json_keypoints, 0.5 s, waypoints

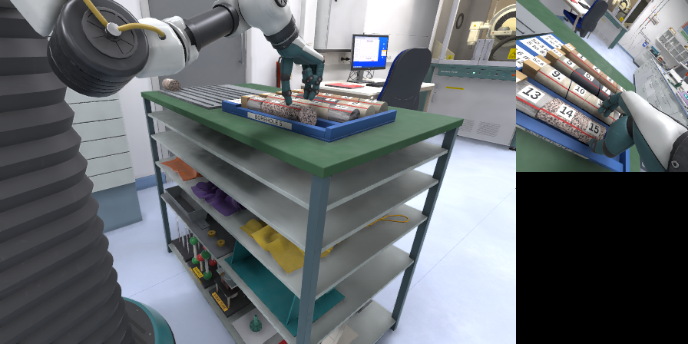R 514 -404 954, 8 -4 -100, 95 -31 9, 51, tips 15 14 124, 23 80 125, 6 80 125, -10 41 63, -22 40 57. Base. Camera -102 -703 1060, 76 51 -41, 56 -83 1
{"arm": {"points": [504.4, -399.9, 1073.3, 480.5, -393.5, 950.7, 547.7, -415.3, 956.9], "thumb": [14.9, 13.6, 124.4], "index": [23.4, 79.6, 125.4], "middle": [6.1, 79.5, 125.4], "ring": [-10.3, 41.2, 62.5], "little": [-21.7, 40.1, 56.7]}, "base": [0.0, 0.0, 0.000]}

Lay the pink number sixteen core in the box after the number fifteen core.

{"arm": {"points": [588.6, -330.3, 1092.4, 567.8, -305.3, 971.6, 612.3, -360.0, 973.3], "thumb": [15.2, 14.1, 124.4], "index": [23.5, 79.2, 125.4], "middle": [6.1, 79.0, 125.4], "ring": [-10.3, 41.0, 65.4], "little": [-21.7, 39.9, 58.4]}, "base": [-0.1, 0.0, 0.000]}
